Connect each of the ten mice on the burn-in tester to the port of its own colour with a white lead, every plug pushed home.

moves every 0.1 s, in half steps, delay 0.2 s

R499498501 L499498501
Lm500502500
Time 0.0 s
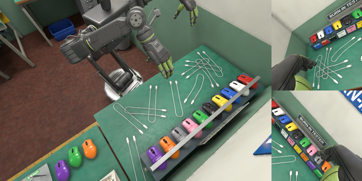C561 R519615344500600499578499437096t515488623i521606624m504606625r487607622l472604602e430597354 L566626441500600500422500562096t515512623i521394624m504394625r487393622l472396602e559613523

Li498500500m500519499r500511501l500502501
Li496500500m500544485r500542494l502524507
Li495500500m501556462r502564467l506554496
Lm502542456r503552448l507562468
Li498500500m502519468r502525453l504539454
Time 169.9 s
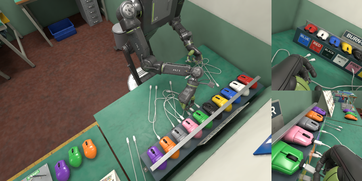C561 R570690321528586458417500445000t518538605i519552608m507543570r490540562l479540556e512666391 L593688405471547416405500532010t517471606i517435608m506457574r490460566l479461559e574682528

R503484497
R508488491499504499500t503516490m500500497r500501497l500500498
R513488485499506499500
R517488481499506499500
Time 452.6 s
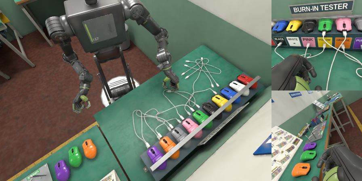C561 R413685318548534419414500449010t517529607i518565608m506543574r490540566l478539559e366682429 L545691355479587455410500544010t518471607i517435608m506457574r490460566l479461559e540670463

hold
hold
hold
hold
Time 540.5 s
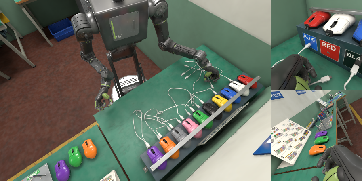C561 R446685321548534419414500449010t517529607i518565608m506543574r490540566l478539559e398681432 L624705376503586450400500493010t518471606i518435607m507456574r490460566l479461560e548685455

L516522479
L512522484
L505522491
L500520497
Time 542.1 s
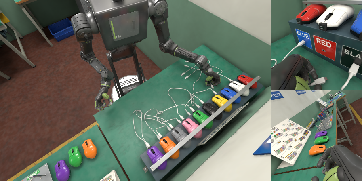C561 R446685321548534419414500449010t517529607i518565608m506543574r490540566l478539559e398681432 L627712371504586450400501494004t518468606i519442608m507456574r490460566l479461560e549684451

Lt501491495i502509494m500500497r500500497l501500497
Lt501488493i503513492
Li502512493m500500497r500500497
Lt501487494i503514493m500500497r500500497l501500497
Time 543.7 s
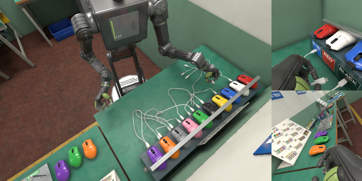C561 R446685321548534419414500449010t517529607i518565608m506543574r490540566l478539559e398681432 L617690369523585453410500457002t518466606i519443608m507455563r490458557l478459551e547685442

L513498471t501487493i502514491r500499499
L511504485t501489494i497511492
L501500496t503493496i494507496
Lt503495497i496506496
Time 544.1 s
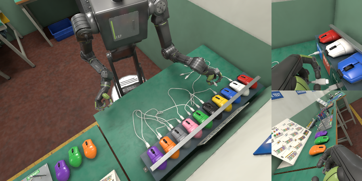C561 R446685321548534419414500449010t517529607i518565608m506543574r490540566l478539559e398681432 L617686362531585457419500441001t516466606i526444608m507455563r490458556l478458551e551681430

hold
hold
hold
L511500488510496501500
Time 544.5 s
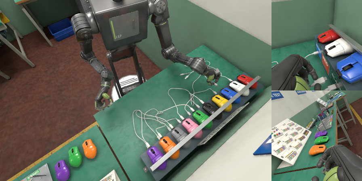C561 R446685321548534419414500449010t517529607i518565608m506543574r490540566l478539559e398681432 L617686361531585457419500442002t518466606i518442608m507455563r490457555l478458551e551681430

L521500476519494503500
L521498476514496502500t501494497
L515498481i501506497
L508498488
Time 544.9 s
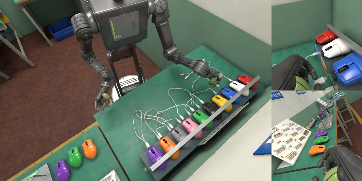C561 R446685321548534419414500449010t517529607i518565608m506543574r490540566l478539559e398681432 L620686358531588465420504440003t519466606i518443608m507455563r490457555l478458551e553678425

L503498494t500495497
L503498494
L504498493t501493497i502508496
L503498494t501492496i502509495
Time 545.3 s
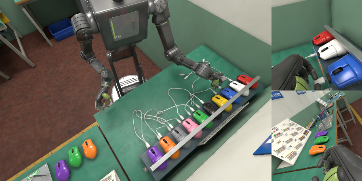C561 R446685321548534419414500449010t517529607i518565608m506543574r490540566l478539559e398681432 L622687356531589466421504439003t518466606i518443608m507455563r490457555l478458551e555676421

L501498496500500500500t502491495i502510494
Lt502489494i502511493
Lt502488493i502513492
Lt502487493
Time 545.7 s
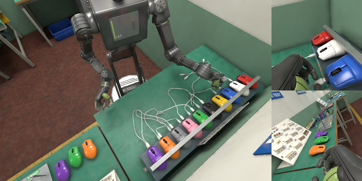C561 R446685321548534419414500449010t517529607i518565608m506543574r490540566l478539559e398681432 L622687355531589466421504439002t518466606i519443608m507455563r490457555l478458551e555676420

L496496504t502485492i500514491
L492498509t503485492
L491500513t502487493i500513493
L491498513t502491495i500509495
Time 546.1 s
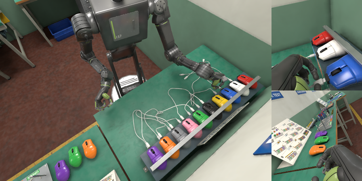C561 R446685321548534419414500449010t517529607i518565608m506543574r490540566l478539559e398681432 L622686356531589466421504439002t518466607i520443608m507455563r490457555l478458551e555676421

Lt502493496i500507497
L497498503i499507496
Li501507496
hold
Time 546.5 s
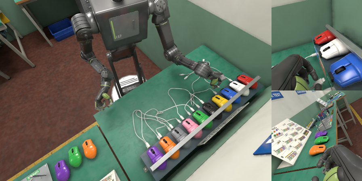C561 R446685321548534419414500449010t517529607i518565608m506543574r490540566l478539559e398681432 L621687358531589466421504439002t519467607i518443609m507455563r490457555l478458551e554677422

hold
hold
hold
L500498503
hold
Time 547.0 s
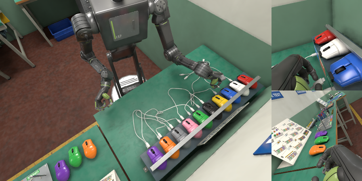C561 R446685321548534419414500449010t517529607i518565608m506543574r490540566l478539559e398681432 L621687358531589466421504439003t520467607i518443609m507455563r490457555l478458551e554677422

hold
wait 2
L497496503
L496488504499500501500
L491478510496500504500
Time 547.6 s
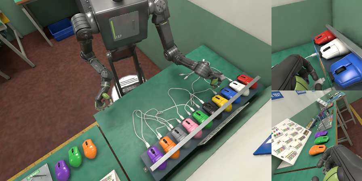C561 R446685321548534419414500449010t517529607i518565608m506543574r490540566l478539559e398681432 L621687358531589466421504439002t520467607i518443609m507455563r490457555l478458551e554677423

L480468528496500504500
L469466547499500504500e497512527
L462482563497500503500t499492496e490520547
L464506570497500500500t499490495i502509495e478528564
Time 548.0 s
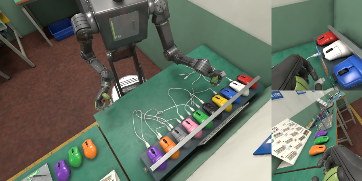C561 R446685321548534419414500449010t517529607i518565608m506543574r490540566l478539559e398681432 L619683361529589464420501439002t520467607i518443609m507455563r490457555l478458551e554678424

L479544562499502499500t499489494i502510494e470528575
L497576548497502497500t500490495i502509495e467524578
L506586538497502497500t500492495i502508495
L507582531497502497500t500493496i502507496
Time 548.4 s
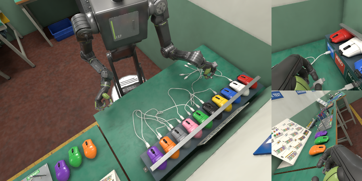C561 R446685321548534419414500449010t517529607i518565608m506543574r490540566l478539559e398681432 L612685374528588462420500440002t519467607i518443609m507455563r490457555l478458551e549683437

L504570520499502499500i501507496
L502560513499502499500
L500546506e495502520
L499534501e508498518
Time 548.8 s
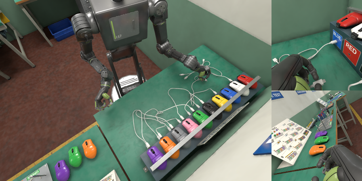C561 R446685321548534419414500449010t517529607i518565608m506543574r490540566l478539559e398681432 L613703381529587460419500441002t519466607i519443609m507455563r490457555l478458551e543686449

L500522500e509496511
L500514500t499492496i501509495
L499508499i501508496
Lt500491496i502509495
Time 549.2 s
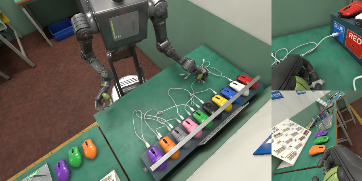C561 R446685321548534419414500449010t517529607i518565608m506543574r490540566l478539559e398681432 L614711381530586459419500442002t519466607i519443609m507455563r490457555l478458551e543686453

Lt500489495i502511494
Lt500488494i502512493
Lt500487493i503513492
Lt500490495i502510495
Lt500497499i501503499
Lt500501500i500499500
Lt500504500i499496500
Lt500506500i499493500m500500501
Lt499507501i499491500m500501505r500501502l500501501
